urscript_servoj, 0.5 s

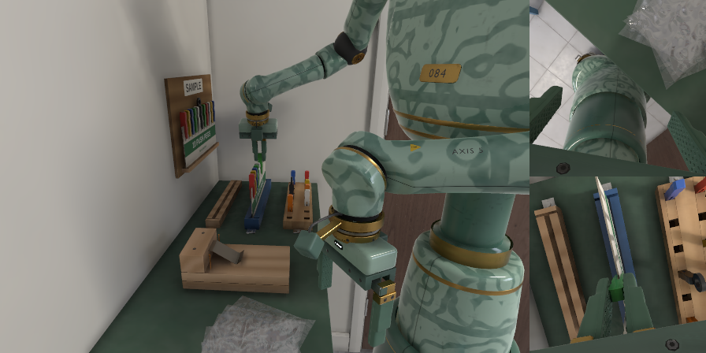R joints -27 43 12 89 60 -91 -39, 178 -572 974, -12 -22 -97, -87 50 0, 13. L joints 8 0 -46 77 35 -98 75, 283 27 915, 0 0 -100, 0 -100 0, 110. Torso joints 618. Base. Camera 535 325 1245, -36 -87 -33, -92 39 -2
servoj([-0.4715, 0.7544, 0.2159, 1.5589, 1.0492, -1.5839, -0.6890]) # right
rq_move(224) # right
servoj([0.1324, 0.0028, -0.7967, 1.3402, 0.6175, -1.7147, 1.3031]) # left
rq_move(0) # left
set_torso([0.618])
set_base([0.000, 0.000, 0.0000])

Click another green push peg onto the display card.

servoj([-0.4363, 0.7366, 0.1804, 1.4889, 1.0112, -1.5238, -0.7300]) # right
rq_move(255) # right
servoj([0.1331, 0.0011, -0.7969, 1.3391, 0.6171, -1.7164, 1.3043]) # left
set_base([0.000, 0.000, -0.0002])
